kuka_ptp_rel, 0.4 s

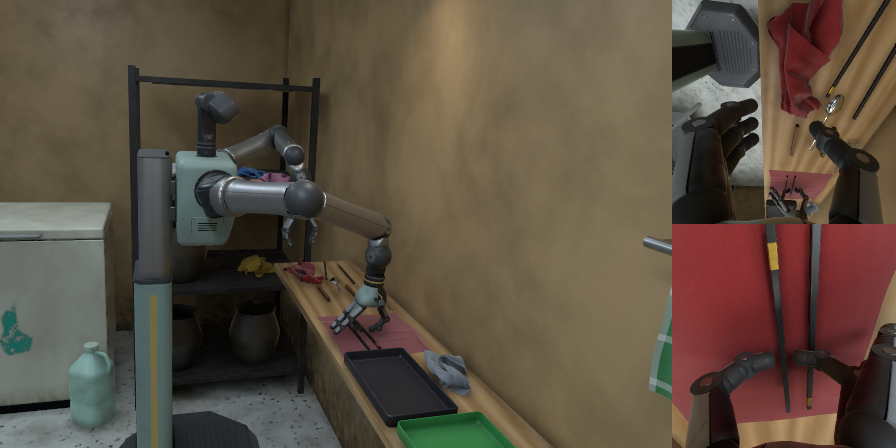R joints 112 61 -131 95 -72 11 -61, 480 -445 7, -9 0 -100, -100 -3 9, 17, tips 0 -18 129, 23 101 131, 0 16 130, -23 96 135. L joints 114 30 -100 128 -70 16 11, 395 56 145, 1 -14 -99, 100 2 1, 59, tips 0 39 145, 23 -38 146, 0 -38 147, -23 -37 147. Torso joints 710. Base. Camera -91 -1903 691, 29 93 -23, 96 -29 6

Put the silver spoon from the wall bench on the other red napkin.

R: PTP_REL {A1 0.97, A2 0.27, A3 0.32, A4 0.45, A5 -1.14, A6 0.28, A7 0.03}
R: GRIP(17.1)
L: GRIP(59.7)
